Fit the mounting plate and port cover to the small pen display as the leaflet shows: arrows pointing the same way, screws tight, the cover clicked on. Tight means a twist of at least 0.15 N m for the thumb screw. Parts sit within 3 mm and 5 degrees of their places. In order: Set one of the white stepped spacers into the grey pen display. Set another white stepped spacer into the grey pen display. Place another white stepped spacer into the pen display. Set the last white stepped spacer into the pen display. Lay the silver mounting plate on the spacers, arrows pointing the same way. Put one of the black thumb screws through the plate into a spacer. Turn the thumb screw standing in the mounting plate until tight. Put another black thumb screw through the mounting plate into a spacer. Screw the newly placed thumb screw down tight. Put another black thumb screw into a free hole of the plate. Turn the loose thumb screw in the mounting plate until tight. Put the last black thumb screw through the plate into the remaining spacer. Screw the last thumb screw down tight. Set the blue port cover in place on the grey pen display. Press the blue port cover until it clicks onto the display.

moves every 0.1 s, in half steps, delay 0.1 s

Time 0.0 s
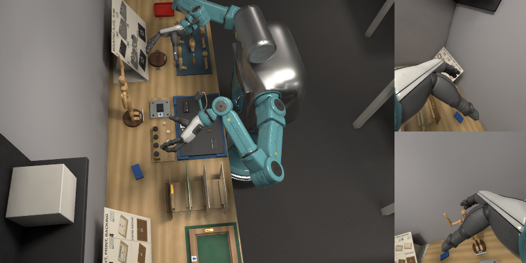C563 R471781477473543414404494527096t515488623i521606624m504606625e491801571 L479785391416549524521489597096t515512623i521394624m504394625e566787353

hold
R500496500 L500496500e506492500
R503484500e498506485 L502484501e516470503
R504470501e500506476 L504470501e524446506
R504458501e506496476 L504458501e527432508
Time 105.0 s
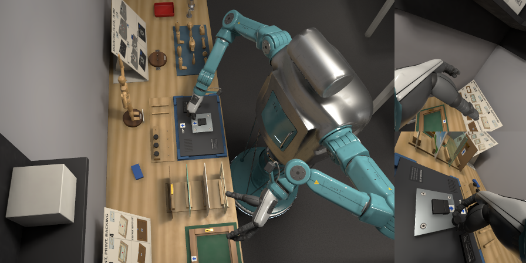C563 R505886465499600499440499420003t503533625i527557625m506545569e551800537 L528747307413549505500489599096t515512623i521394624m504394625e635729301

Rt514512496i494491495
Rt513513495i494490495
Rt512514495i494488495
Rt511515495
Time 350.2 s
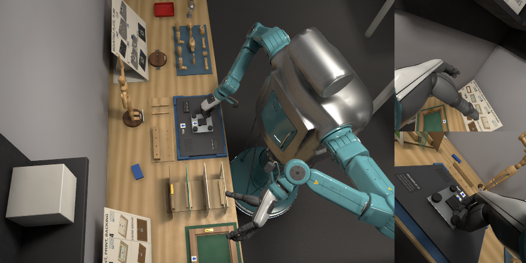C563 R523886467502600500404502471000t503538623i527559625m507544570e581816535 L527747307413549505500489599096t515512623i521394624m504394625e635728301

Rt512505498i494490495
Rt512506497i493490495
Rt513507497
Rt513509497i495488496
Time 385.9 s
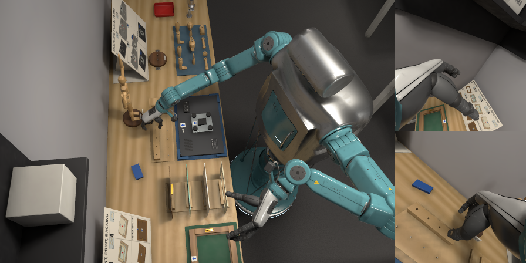C563 R454871440502599488401500484034t515513625i516580625m507543574e538825490 L528747307413549505500489599096t515512623i521394624m504394625e635728301

hold
B501500502
B506497512
B516493529
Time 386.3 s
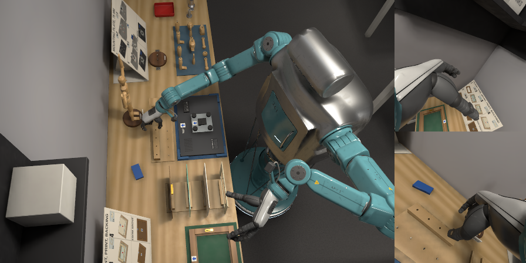C563 R454871437502599488401500483034t515513625i516580625m507543574e536825489 L529747306413549504498489599096t515512623i521394624m504394625e635728302

R497502500 B525490546
B531488557
B532488559
B529489552
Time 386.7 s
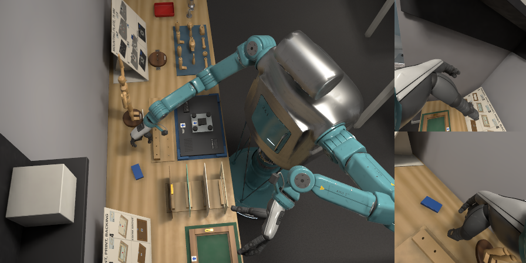C563 R440872411504599489405500468034t515513625i516580625m507543574e514825475 L535747293414549490483489598096t515512623i521394624m504394625e642728305

B521492538
B510496520
hold
hold
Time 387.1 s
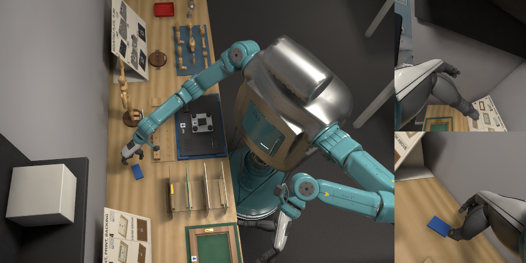C563 R436872398505599489408500461034t515513625i516580625m507543574e505825467 L539747287414549484476489596096t515512623i521394624m504394625e644728308

hold
hold
hold
R500500500
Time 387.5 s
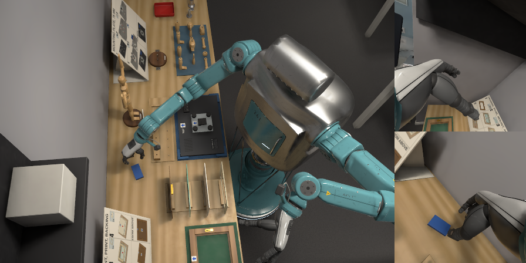C563 R436872398505599489408500461034t515513625i516580625m507543574e505825467 L539747287414549484476489596096t515512623i521394624m504394625e644728308

hold
hold
R500512497
R500524494
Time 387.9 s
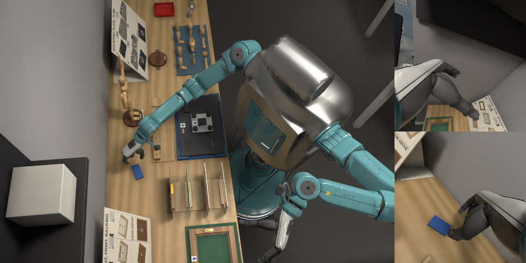C563 R436872398505599489408500461034t515513625i516580625m507543574e505825467 L539747287414549484476489596096t515512623i521394624m504394625e644728308

R501542490
R501558487
R501568487500498500500
R502570486
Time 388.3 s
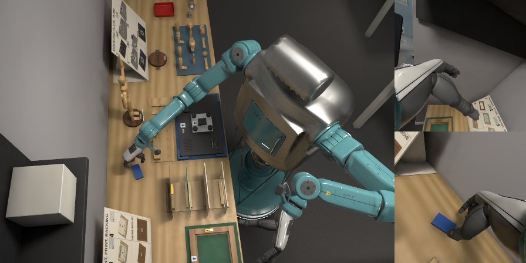C563 R436883396505599489408500460034t515513625i516580625m507543574e507826462 L539747287414549484476489596096t515512623i521394624m504394625e644728308

R501562487
R502550489
R501532493
R503520497
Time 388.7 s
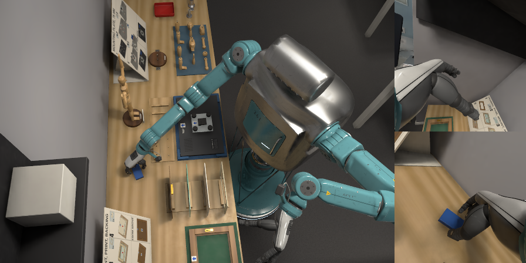C563 R436894394505599489408500460034t515513625i516580625m507543574e507826457 L539747287414549484476489596096t515512623i521394624m504394625e644728308

hold
R500502500
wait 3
Rt500506500i499495500
hold
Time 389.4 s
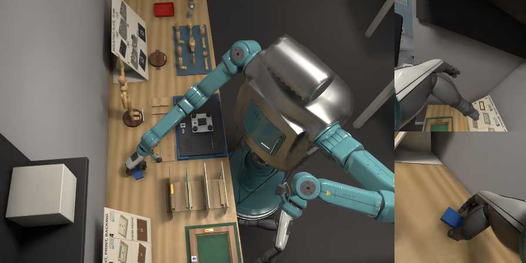C563 R436895393505599489408500460033t515513625i516580625m507543574e507826456 L539747287414549484476489596096t515512623i521394624m504394625e644728308

Ri500495500
Rt500505500i500494500
Rt500505500i500494500
Ri500494500
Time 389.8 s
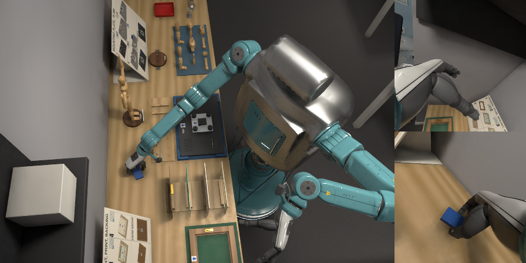C563 R436895393505599489408500460023t515520625i515573626m507543574e507826456 L539747287414549484476489596096t515512623i521394624m504394625e644728308

Rt500504499
Rt501514497i502486497m500500498
Rt502523494i503477493m500500497
Rt502526492i504474491m500500497
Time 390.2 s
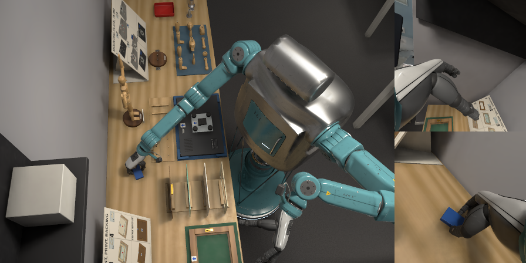C563 R436895393505599489408500460020t515522624i515570626m507543572e507826456 L539747287414549484476489596096t515512623i521394624m504394625e644728308

R500496500t502527492i504473491m500500497
R500490500m500500497
R500480500m500500497
R500472500m500500497
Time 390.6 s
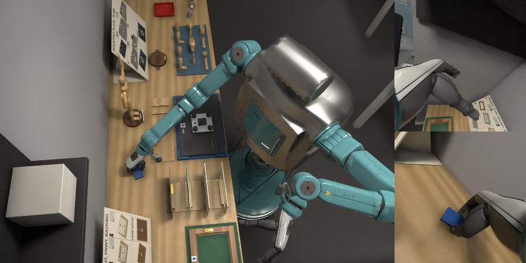C563 R436893393505599489408500460019t515522624i515570625m507544568e507826457 L539747287414549484476489596096t515512623i521394624m504394625e644728308

R505456507
R511436518500502500500m500500497
R525436541500504500500
R543458567500508500500
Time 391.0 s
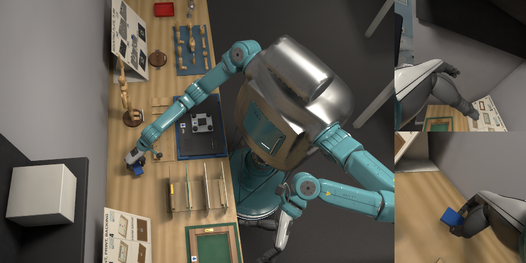C563 R439882397504599489408499461019t515522624i515570625m507544565e509828466 L539747287414549484476489596096t515512623i521394624m504394625e644728308

R555480586500510497500m500501498
R560494593500510497500
R560498593501508498500e548506600
R560500593500508500500e550498597
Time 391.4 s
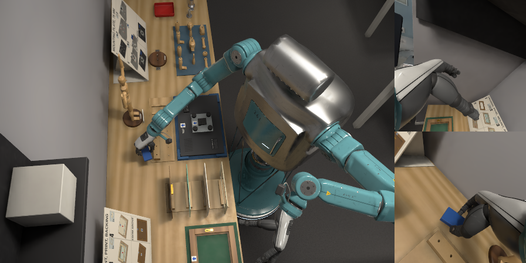C563 R451879415504599489405500468020t515522624i515570625m507545563e519832486 L539747287414549484476489596096t515512623i521394624m504394625e644729308

R560500593500510500500e556490594
R561500594501510498500e560484590
R561500594501510498500
R560502593501510498500
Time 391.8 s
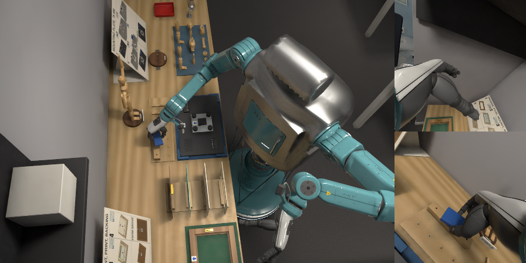C563 R464878435503599488403500475020t515522624i515570625m507545563e531829504 L539747287414549484476489596096t515512623i521394624m504394625e645728308

R560502593500510500500
R560502593500510500500
R558502594501510498500
R558502594501510498500
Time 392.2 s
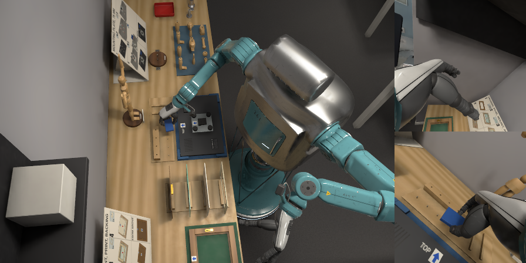C563 R476878454502599488402500482020t515522624i515570625m507545563e547821519 L539747287414549484476489596096t515512623i521394624m504394625e644728308

R560504593500510500500
R561504591500510500500
R558508588501508498500
R552516583501508498500
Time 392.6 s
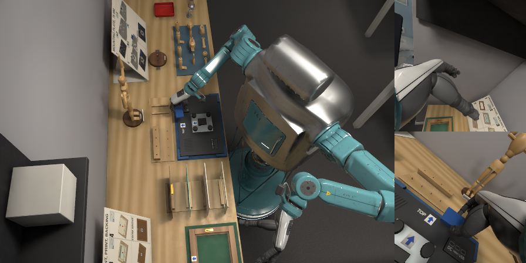C563 R489879473501599488401500488020t515522624i515570625m507545563e564809528 L539747287414549484476489596096t515512623i521394624m504394625e644728308

R539522561500506500500
R522526533500504500500
R508520509
R500510500
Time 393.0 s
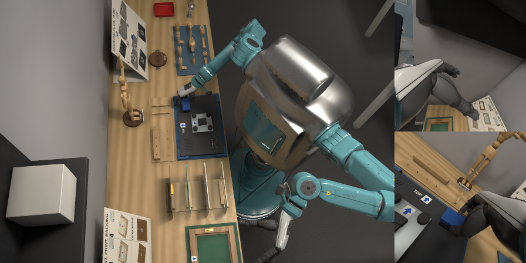C563 R494884481501599488400500491020t515522624i515570625m507545563e571806529 L539747287414549484476489596096t515512623i521394624m504394625e644728308

hold
hold
R500500500
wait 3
R501500498502500504500
R504502498503502508500
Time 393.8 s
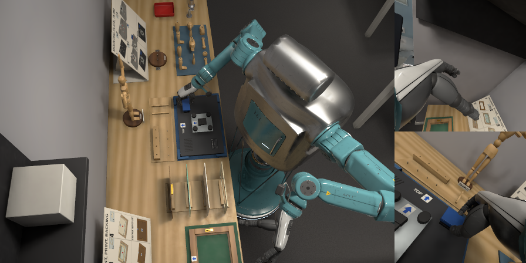C563 R494884481501599488400500491020t515522624i515570625m507545563e572806528 L539747287414549484476489596096t515512623i521394624m504394625e644728308

R507504498505502512500
R508506497507502517500t504527492
R508508497508502518500
R507508498507502517500
